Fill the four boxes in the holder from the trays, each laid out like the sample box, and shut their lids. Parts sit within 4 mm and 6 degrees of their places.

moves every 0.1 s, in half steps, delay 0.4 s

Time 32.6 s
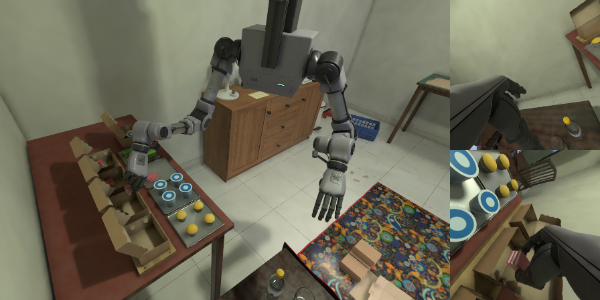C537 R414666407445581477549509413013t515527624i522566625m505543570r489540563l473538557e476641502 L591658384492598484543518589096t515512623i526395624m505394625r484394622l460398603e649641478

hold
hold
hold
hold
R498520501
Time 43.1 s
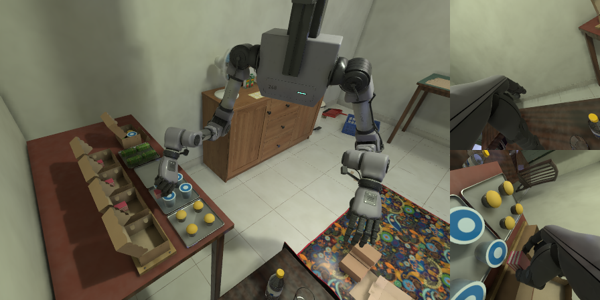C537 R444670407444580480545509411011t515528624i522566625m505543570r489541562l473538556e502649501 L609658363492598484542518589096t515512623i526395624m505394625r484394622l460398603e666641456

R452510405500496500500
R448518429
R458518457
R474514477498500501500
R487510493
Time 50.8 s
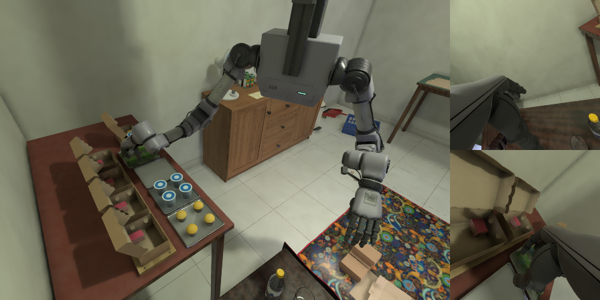C537 R402670460502598518413493549025t515519625i523574625m505543574r489540566l473538560e477637499 L610658362492598484542518589096t515512623i526395624m505394625r484394622l460398603e666641456

R481554546494538512500
R489548524498522507500
R495536509
R498518501
hold
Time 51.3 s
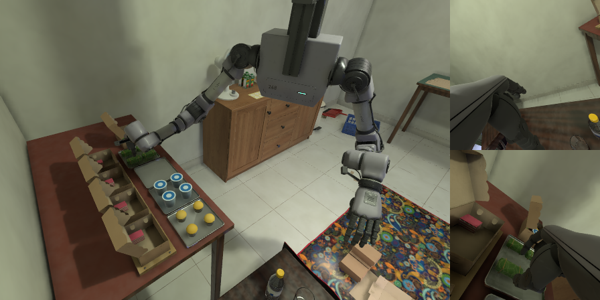C537 R393677479493599511450487586025t515519625i523574625m505543574r489540566l473538560e471634507 L609658362492598484542518589096t515512623i526395624m505394625r484394622l460398603e666641456

hold
hold
R502516499500502500500
R503532500t500503500i500499500
R504534499t500507500i500496500
R502524499i500496500
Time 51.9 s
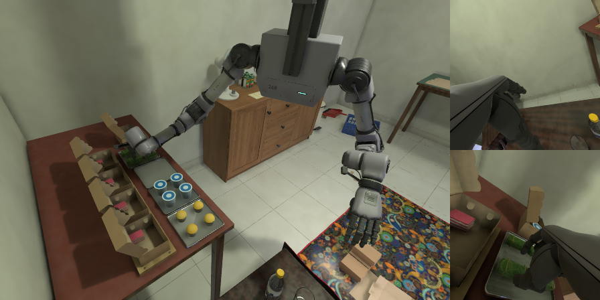C537 R392683481492599511456486589025t515519625i523574625m505543574r489540566l473538560e471634505 L610658362492598484542518589096t515512623i526395624m505394625r484394622l460398603e666641456

R499514498t500505500i500496500
Rt500505500i500496500
Rt500505500i500496500
Rt500505500i500496500
Rt500503499i500497499m500500499r500500499l500500499
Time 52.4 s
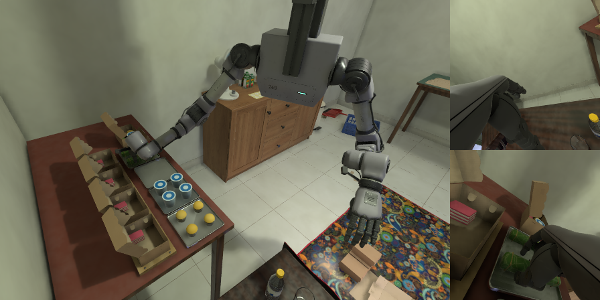C537 R393689481492599511457486589017t515525625i523571625m505543574r489540566l473538560e473635503 L610658362492598484542518589096t515512623i526395624m505394625r484394622l460398603e666641456

Rt501503499i500496499m500500497r500500497l500500498
R500496500t501506499i500494499l500500497
R500472500500498500500t501506499m500500497r500500497
R500444500500490500500m500500497r500501497l500500498
R502418490500472500500
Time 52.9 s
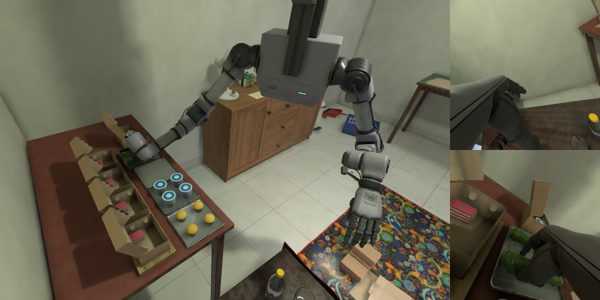C537 R392690481492599511457486589012t515529625i522568626m505543574r489540566l473538559e473635502 L610658362492598484542518589096t515512623i526395624m505394625r484394622l460398603e666641456

R508408475500454500500
R518424449500444500500
R527450422500442500500
R534474396500442500500
R537492383500444500500
